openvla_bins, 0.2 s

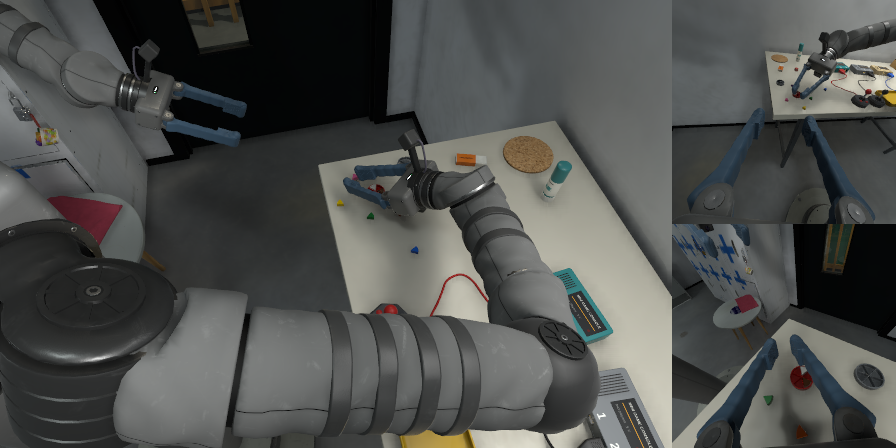R 41 -86 868, -67 -17 72, 60 -69 40, 20. L -188 -186 829, 93 23 28, -4 84 -54, 60. Camera 727, -5 -54 -84

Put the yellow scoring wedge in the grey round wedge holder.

122 132 126 123 120 103 41 128 128 128 128 128 128 123
